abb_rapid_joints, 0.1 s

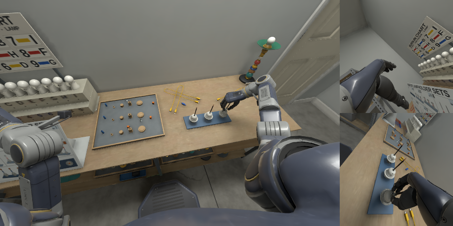R joints 53 60 -37 31 68 -95 -104, 505 -469 104, 1 0 -100, 35 94 0, 13, tips 15 33 124, 24 61 126, 7 61 125, -10 41 66, -22 39 60. L joints 82 28 -72 134 -39 -82 33, 398 457 393, 34 71 -62, -45 -46 -77, 96, tips 15 12 123, 21 -106 124, 4 -106 125, -13 -107 122, -28 -104 102. Torso joints 608. Base. Head -11 54. Camera 105 -15 710, 58 -12 -81, -20 -98 0
T_ROB_R: MoveAbsJ [52.9,60.0,-37.1,31.5,67.7,-95.1,-103.9], vmax, fine, tool0;
T_ROB_R: g_MoveTo 12.8;
T_ROB_R: Set_thumb [15.0,32.9,124.3];
T_ROB_R: Set_index [24.1,60.5,125.8];
T_ROB_R: Set_middle [6.6,60.8,125.5];
T_ROB_R: Set_ring [-10.1,40.7,65.8];
T_ROB_R: Set_little [-21.7,38.8,59.7];
T_ROB_L: MoveAbsJ [81.7,27.9,-72.4,134.4,-39.1,-82.4,33.4], vmax, fine, tool0;
T_ROB_L: g_MoveTo 96.0;
T_ROB_L: Set_thumb [15.0,12.0,123.1];
T_ROB_L: Set_index [21.1,-105.7,124.2];
T_ROB_L: Set_middle [4.0,-106.2,125.3];
T_ROB_L: Set_ring [-12.5,-106.9,121.5];
T_ROB_L: Set_little [-28.1,-104.4,102.2];
Set_torso [608.4];
Set_base [0.0,0.0,0.0];
Set_head [-11.3,53.6];

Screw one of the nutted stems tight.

T_ROB_R: MoveAbsJ [53.1,59.7,-37.0,32.0,67.6,-94.9,-103.4], vmax, fine, tool0;
T_ROB_R: g_MoveTo 3.1;
T_ROB_R: Set_thumb [15.0,37.9,124.3];
T_ROB_R: Set_index [24.1,54.4,125.8];
T_ROB_R: Set_middle [6.6,55.7,125.5];
T_ROB_R: Set_ring [-10.1,40.7,66.0];
T_ROB_R: Set_little [-21.1,39.6,59.1];
Set_base [0.0,-0.1,0.0];
